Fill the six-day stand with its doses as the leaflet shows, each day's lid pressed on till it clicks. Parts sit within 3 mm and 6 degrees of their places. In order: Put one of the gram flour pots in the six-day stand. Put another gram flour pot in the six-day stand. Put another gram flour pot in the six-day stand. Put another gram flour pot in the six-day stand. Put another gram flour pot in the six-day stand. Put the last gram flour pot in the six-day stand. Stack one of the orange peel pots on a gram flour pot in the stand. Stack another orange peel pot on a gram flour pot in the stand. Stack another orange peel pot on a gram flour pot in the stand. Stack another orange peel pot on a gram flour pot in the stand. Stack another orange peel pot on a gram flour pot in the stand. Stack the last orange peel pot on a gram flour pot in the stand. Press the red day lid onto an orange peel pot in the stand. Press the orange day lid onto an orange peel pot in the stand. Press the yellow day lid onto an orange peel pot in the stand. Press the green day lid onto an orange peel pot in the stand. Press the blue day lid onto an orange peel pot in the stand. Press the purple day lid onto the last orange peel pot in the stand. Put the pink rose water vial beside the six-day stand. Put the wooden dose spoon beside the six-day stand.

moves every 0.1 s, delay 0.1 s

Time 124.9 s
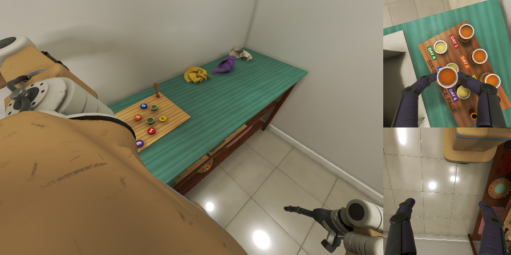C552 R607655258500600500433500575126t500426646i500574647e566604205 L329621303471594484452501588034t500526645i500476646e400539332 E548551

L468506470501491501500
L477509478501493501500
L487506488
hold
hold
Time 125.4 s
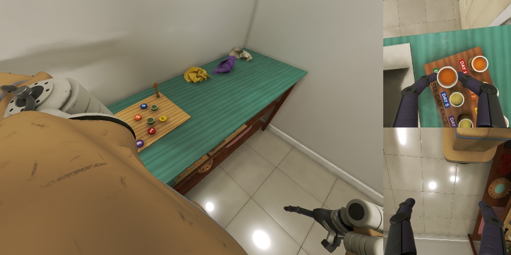C552 R607655258500600500433500575126t500426646i500574647e566604206 L317625291473594480441500581034t500526645i500476646e388545311 E548551

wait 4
L501499499
hold
hold
hold
L501511499
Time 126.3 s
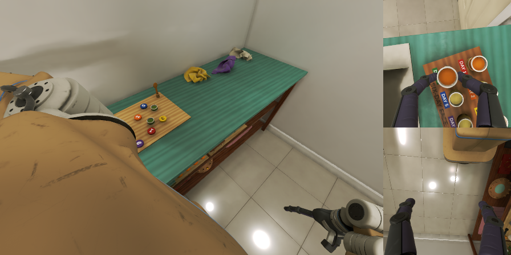C552 R607655258500600500433500575126t500426646i500574647e566604205 L317625291473594481442499581034t500526645i500476646e388545311 E548551

L501522499
L500522499
L500515499
hold
L501501499
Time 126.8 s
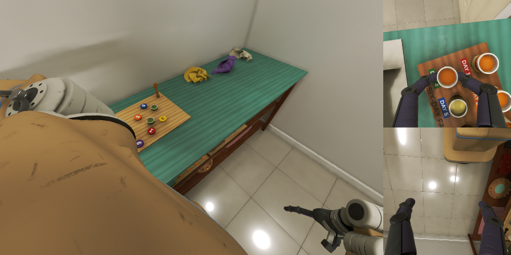C552 R607655258500600500433500575126t500426646i500574647e566604205 L317634292473594481442500581034t500526645i500476646e387549308 E548551

hold
hold
Lt500493498i500511497
L500499499500502500500t500497499i500504499
L500498499500503500500t500501500i500499500
L501498499500503500500t500503500i500497500
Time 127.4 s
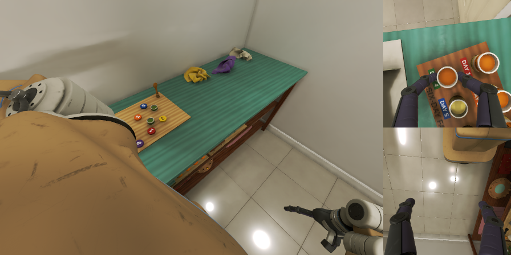C552 R607655258500600500433500575126t500426646i500574647e566604206 L316634292472594481443500582035t500527645i500475646e387549308 E548551

L501497498500503500500t500505500i500495500
L501493499t500513500i500487500
L501482500500498500500t500509500i500489500
L503472505500495500500i500493500
L510471520500497499500
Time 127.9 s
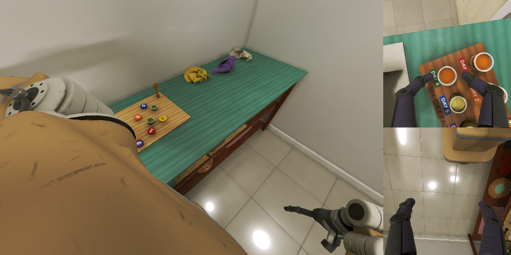C552 R607655258500600500433500575126t500426646i500574647e566604206 L317629292472594481444500583058t500538646i500463646e388548310 E548551

L517477536501501499500
L522484545501503499500
L525488547500504498500
L526490547500505498500
L527492546501504499500
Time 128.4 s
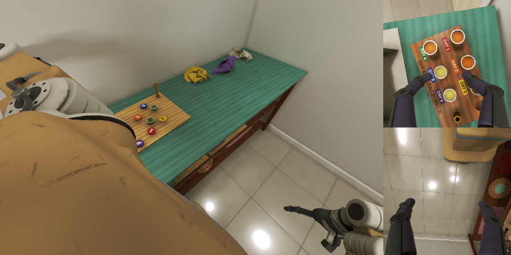C552 R607655258500600500433500575126t500426646i500574647e566604205 L327619313473595483446500584059t500538646i500462646e396541327 E548551

L529493547501504499500
L530493545500504498500
L530494545500504498500
L531495543501504498500
L533496544501505498500
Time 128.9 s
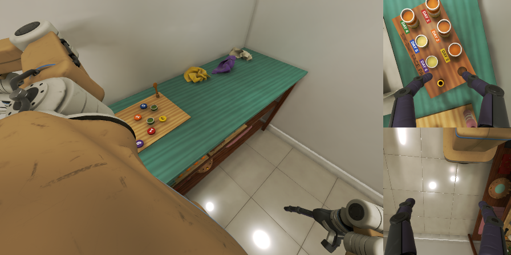C552 R607655258500600500433500575126t500426646i500574647e566604205 L342617338474595486453500588059t500538646i500462646e411535342 E548551

L534496542501504499500
L536497542501504499500
L537499541500505498500
L538501540500505498500
L538503539501504499500
